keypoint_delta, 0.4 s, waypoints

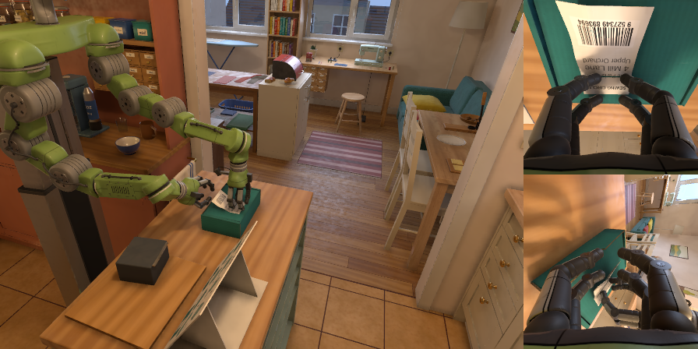R -186 691 1026, 44 52 73, 27 -85 45, 19, tips 18 -17 146, 18 18 147, -18 18 146, -18 -17 145. L -60 723 1007, 3 100 -1, 30 0 95, 26, tips 19 21 147, 18 -21 147, -18 -20 147, -18 21 147. Base. Camera 808, 2 51 86, 100 -3 0

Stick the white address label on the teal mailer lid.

R491498504499503497502496501t500500500i500500500m500500500r500500501 L499514502500499508496499496t500504501i500498501m500497500r500501500 B500500500
